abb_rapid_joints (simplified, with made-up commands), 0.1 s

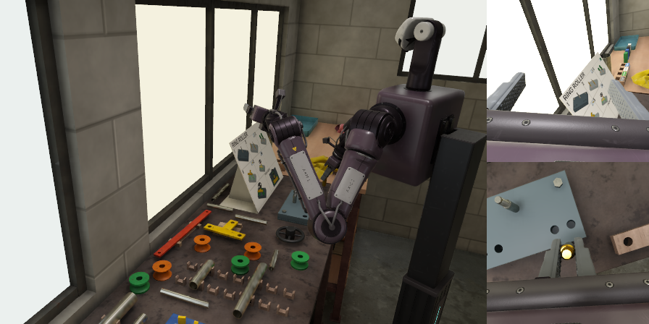R joints 18 41 -31 119 -84 -57 -64, 437 -164 144, 41 8 -91, 19 -98 0, 16. L joints -4 32 43 139 -67 -2 -128, 471 248 495, 83 -55 -7, -55 -77 -32, 110. Torso joints 932. Base. Camera -395 1213 822, 65 -66 -37, -70 -71 4
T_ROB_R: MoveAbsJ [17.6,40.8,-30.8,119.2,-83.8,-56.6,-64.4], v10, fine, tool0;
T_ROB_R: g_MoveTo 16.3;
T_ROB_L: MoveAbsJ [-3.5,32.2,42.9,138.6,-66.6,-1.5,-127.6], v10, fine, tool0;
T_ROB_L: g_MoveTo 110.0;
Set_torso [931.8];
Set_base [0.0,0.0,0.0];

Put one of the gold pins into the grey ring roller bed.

T_ROB_R: MoveAbsJ [25.6,38.3,-44.3,117.7,-80.1,-56.9,-64.9], v600, fine, tool0;
T_ROB_R: g_MoveTo 0.0;
T_ROB_L: MoveAbsJ [-3.7,31.9,42.9,138.6,-66.6,-1.5,-127.9], v20, fine, tool0;
Set_torso [933.2];
Set_base [0.1,0.1,0.0];
